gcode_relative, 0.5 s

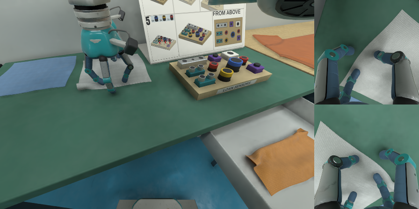R 435 119 793, 1 1 -100, -18 98 1, 43, tips 0 -28 123, 40 0 123, 0 28 123, -97 0 108. L 586 169 792, 1 0 -100, 17 -99 0, 42, tips 0 28 123, 39 0 123, 0 -28 123, -94 0 110. Base. Head 0 46. Camera 158 0 982, 70 0 -72, 0 -100 0

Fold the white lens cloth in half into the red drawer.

T1 G91 G1 X-0.2 Y0.3 Z-1.7 A0.0 B0.0 C0.0 S26.3
T1 M100 (thumb) 0.0 9.7 -0.1
T1 M100 (middle) 0.0 -7.1 1.0
T2 G91 G1 X-0.2 Y0.0 Z-0.8 A0.0 B0.0 C0.0 S42.1
